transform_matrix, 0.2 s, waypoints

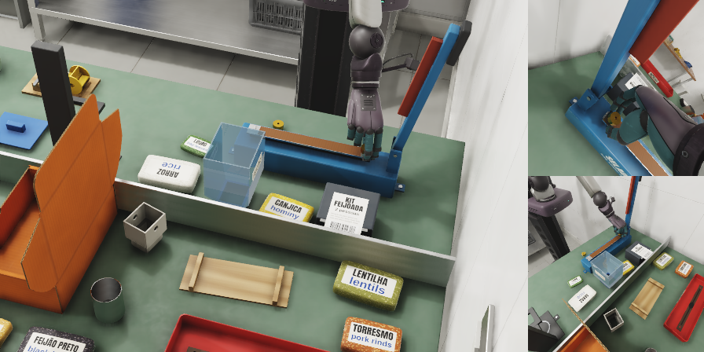R 619 28 921, 1 0 -100, 100 3 1, 31, tips 15 24 124, 24 70 126, 6 70 126, -10 40 61, -21 39 55. Base. Camera 1840 -242 2055, -70 2 -71, 0 100 4
matrix: -0.034 0.999 0.014 0.619 0.999 0.034 0.000 0.028 -0.001 0.014 -1.000 0.921; gripper: 0.031; thumb: 0.015 0.024 0.124; index: 0.024 0.070 0.126; middle: 0.006 0.070 0.126; ring: -0.010 0.040 0.061; little: -0.021 0.039 0.055
base: 0.000 0.000 0.000

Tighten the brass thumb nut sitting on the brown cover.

matrix: -0.528 0.849 0.015 0.620 0.849 0.528 0.009 0.027 0.000 0.018 -1.000 0.923; gripper: 0.030; index: 0.024 0.069 0.126; middle: 0.006 0.069 0.126; ring: -0.010 0.040 0.063; little: -0.021 0.038 0.058
